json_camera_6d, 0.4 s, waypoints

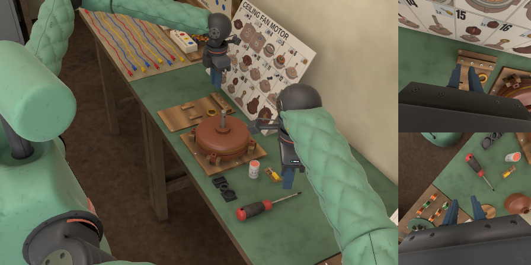R 199 103 1056, 0 76 65, 6 -65 76, 30. L 57 -169 1572, 0 76 65, 43 59 -69, 18. Camera 963, -1 -76 -65
{"right": {"position": [0.199, 0.103, 1.056], "rotation": [-0.998, -0.036, 0.048, 0.059, -0.647, 0.760], "gripper": 0.030}, "left": {"position": [0.057, -0.169, 1.572], "rotation": [0.902, -0.276, 0.332, 0.431, 0.585, -0.687], "gripper": 0.018}}

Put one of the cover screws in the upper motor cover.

{"right": {"position": [0.199, 0.104, 1.056], "rotation": [-0.998, -0.036, 0.047, 0.059, -0.648, 0.759], "gripper": 0.030}, "left": {"position": [0.057, -0.170, 1.584], "rotation": [0.897, -0.288, 0.335, 0.442, 0.578, -0.686], "gripper": 0.018}}
